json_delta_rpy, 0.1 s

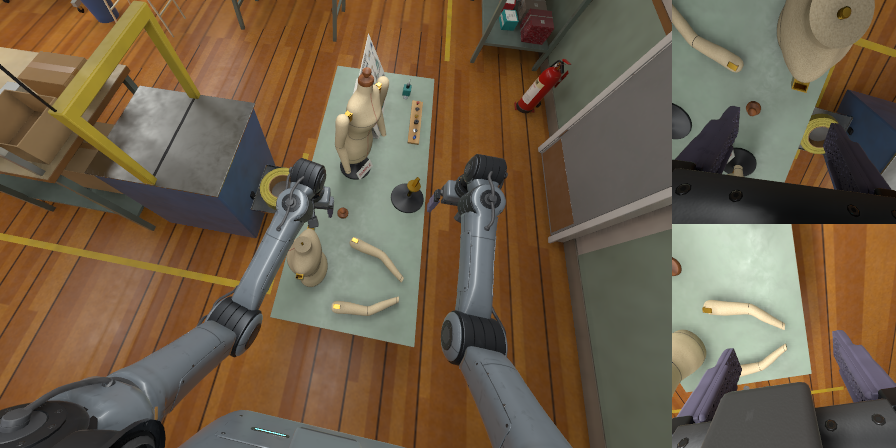R 596 -259 425, 0 0 -100, 0 -100 0, 94. L 524 136 406, 2 0 -100, -9 100 0, 84. Base. Camera 215 11 1136, 36 7 -93, 19 -98 0

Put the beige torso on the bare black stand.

{"left": {"position": {"x": -20.9, "y": 3.4, "z": 6.1}, "rotation": {"roll": 0.0, "pitch": -0.4, "yaw": 2.0}}}
